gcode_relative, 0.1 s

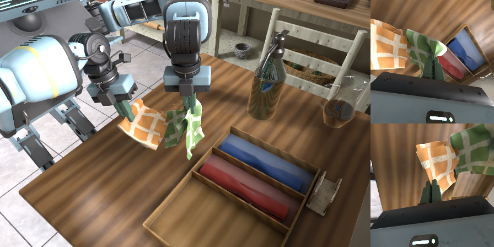R 447 30 930, 27 12 -96, 88 37 30, 3. L 574 140 950, 7 3 -100, 85 52 7, 3. Base. Camera 897 -307 1446, -43 56 -71, 80 60 0

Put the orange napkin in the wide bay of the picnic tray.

T1 G91 G1 X0.5 Y0.7 Z0.5 A0.2 B-0.2 C-0.7 S1.9
T2 G91 G1 X1.4 Y-0.9 Z0.1 A-0.1 B-0.3 C-0.7 S0.5
